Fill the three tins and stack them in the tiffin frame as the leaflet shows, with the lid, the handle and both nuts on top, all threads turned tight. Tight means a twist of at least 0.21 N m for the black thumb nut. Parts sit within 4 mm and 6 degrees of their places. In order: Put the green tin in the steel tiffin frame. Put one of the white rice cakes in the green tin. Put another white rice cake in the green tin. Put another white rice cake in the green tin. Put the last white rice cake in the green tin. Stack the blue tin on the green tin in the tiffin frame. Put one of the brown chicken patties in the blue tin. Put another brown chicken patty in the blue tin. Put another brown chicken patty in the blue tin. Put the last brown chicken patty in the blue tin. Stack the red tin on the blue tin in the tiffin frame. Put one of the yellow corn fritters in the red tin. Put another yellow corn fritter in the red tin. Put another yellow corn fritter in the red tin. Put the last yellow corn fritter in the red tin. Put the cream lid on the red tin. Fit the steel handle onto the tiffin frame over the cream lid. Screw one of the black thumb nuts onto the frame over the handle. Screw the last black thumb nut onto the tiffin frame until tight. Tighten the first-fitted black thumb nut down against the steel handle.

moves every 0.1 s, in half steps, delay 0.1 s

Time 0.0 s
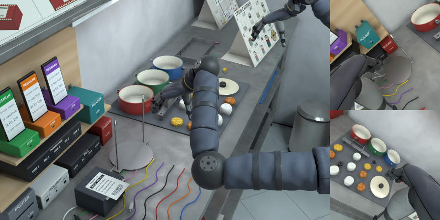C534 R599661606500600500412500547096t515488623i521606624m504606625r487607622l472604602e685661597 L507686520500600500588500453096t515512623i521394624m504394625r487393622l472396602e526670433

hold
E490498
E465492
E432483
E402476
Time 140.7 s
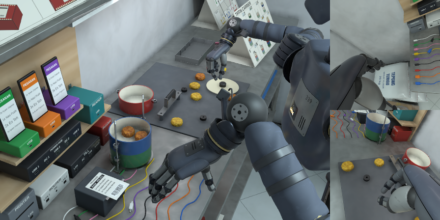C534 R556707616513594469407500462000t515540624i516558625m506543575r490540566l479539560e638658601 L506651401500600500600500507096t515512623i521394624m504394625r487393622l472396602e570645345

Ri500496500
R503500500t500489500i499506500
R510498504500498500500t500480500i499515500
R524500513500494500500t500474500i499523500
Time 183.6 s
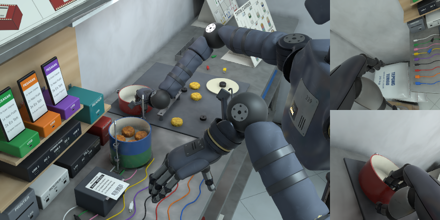C534 R476733597485592536465461585028t515525624i521568625m504568625r488568622l473571609e546651594 L506651401500600500600500507096t515512623i521394624m504394625r487393622l472396602e570645345

Rt500505500i500494500m500495500r500495500
Rt500504500i500494500m500495500r500495500
Rt500504500i500494500m500495500r500495500
Rt500504500i500494500m500495500r500495500
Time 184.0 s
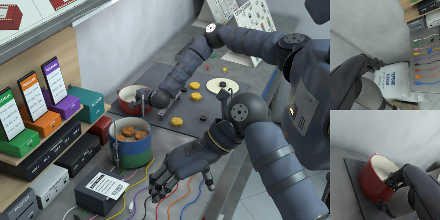C534 R476733597485592536465461585014t515531624i521560626m504561625r487561622l473571609e546651594 L506651401500600500600500507096t515512623i521394624m504394625r487393622l472396602e570645345

R500500500t500504500i500494500m500495500r500495500
Rt500504500i500494500m500495500r500495500
Rt500504500i500495500m500495500r500494500
Rt500499500i500498499m500495500r500499499
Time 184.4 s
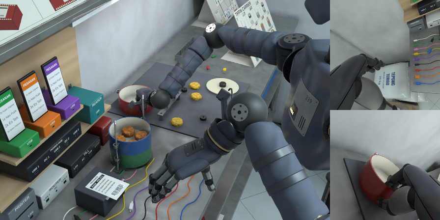C534 R476733597485592536465461585004t515535625i521554626m504555625r487556622l472571609e546651594 L506651401500600500600500507096t515512623i521394624m504394625r487393622l472396602e570645345

Rt500506498i499494498m500500499r500498499
Rt501515495i499491496m500499498r500498499l500499500
Rt503522492i499492497m500498498
Rt503522492i500495498
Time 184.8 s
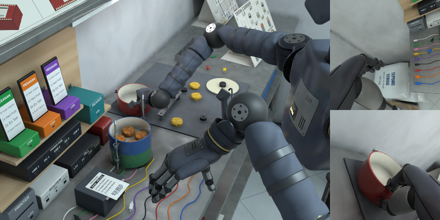C534 R476733597485592536465461586001t514534625i521548625m504552624r487555622l472571609e546651594 L506651401500600500600500507096t515512623i521394624m504394625r487393622l472396602e570645345

Rr501497499l501499500
hold
Rt503520493
hold
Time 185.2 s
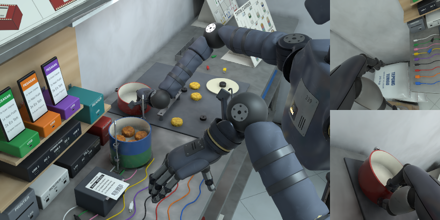C534 R476734597485592535465462586000t515535625i522548625m504551623r488555622l473570609e546651594 L506651401500600500600500507096t515512623i521394624m504394625r487393622l472396602e570645345

hold
R500488500
R500474500
R500452500
R501432499
